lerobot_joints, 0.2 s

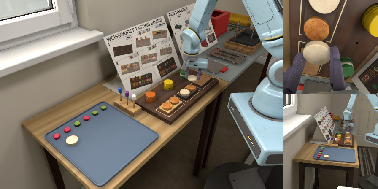R joints 33 31 -8 133 12 19 42, 340 -235 90, 0 0 -100, 97 -23 0, 42. Torso joints 504. Camera 586 703 647, -3 -82 -57, -100 3 0
{"j1.pos": 33.2, "j2.pos": 31.2, "j3.pos": -8.4, "j4.pos": 133.4, "j5.pos": 11.7, "j6.pos": 18.7, "j7.pos": 42.3, "grip.pos": 59, "t1.pos": 504.3}

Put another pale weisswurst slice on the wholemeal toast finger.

{"j1.pos": 41.6, "j2.pos": 32.9, "j3.pos": -6.5, "j4.pos": 134.6, "j5.pos": 11.7, "j6.pos": 15.4, "j7.pos": 37.2, "grip.pos": 58, "t1.pos": 504.3}
